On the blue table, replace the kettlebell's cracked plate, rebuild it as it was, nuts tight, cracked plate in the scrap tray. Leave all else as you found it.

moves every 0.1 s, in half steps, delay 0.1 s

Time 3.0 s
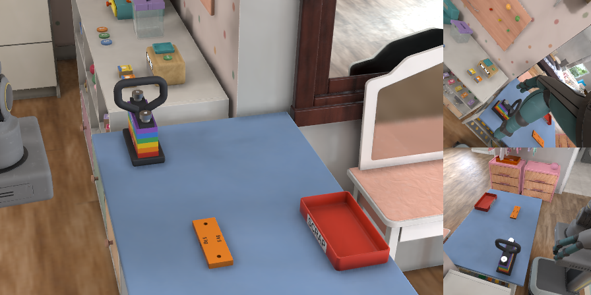C531 R384648714500600500595500533081t513490603i520589604m505590605e371626629

B477468483
B476466482
R500498498 B482474486
B491487493
hold
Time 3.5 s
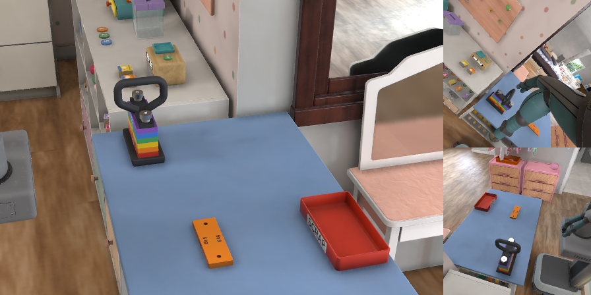C531 R384648694500600500596500528081t513490603i520589604m505590605e367626612

hold
hold
hold
hold
hold
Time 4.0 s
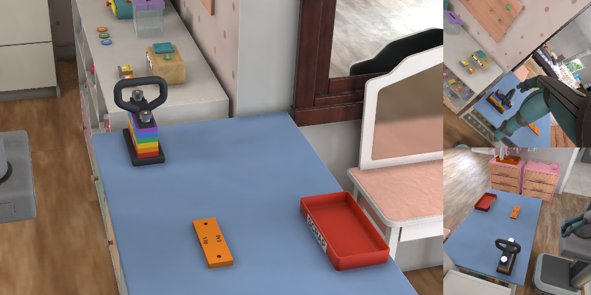C531 R384648696500600500596500528081t513490603i520589604m505590605e367626611

R504500500
R517510509
R550540530500500498500
R603584556
R662632574
R712674568500500498500
R738698544500500500500
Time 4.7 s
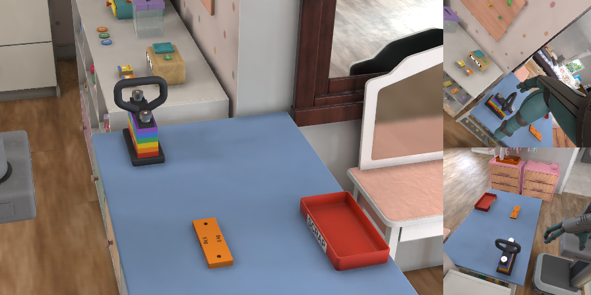C531 R397659703501600499596499528081t513490603i520589604m505590605e369628616

R735702510e574536555
R703678483502502502500e573534541
R650636471504502502500
R590582475
hold
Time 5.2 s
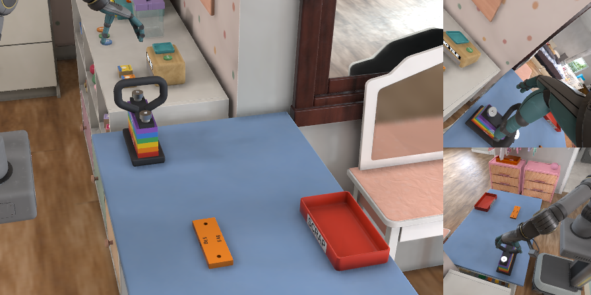C531 R439696707500600499596500527081t513490603i520589604m505590605e382634627

hold
hold
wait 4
R502498496
hold
hold
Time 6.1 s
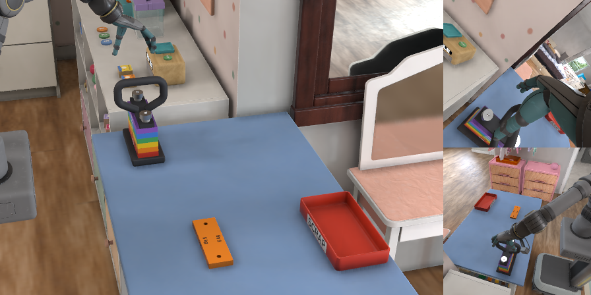C531 R444701705500600500596500527081t513490603i520589604m505590605e384635628

hold
R502502498i500499500
R502518498t500506501i500491501m500494500
R502542498t500511501i500486501m500488500
R502578498t500512501i500486501m500488500
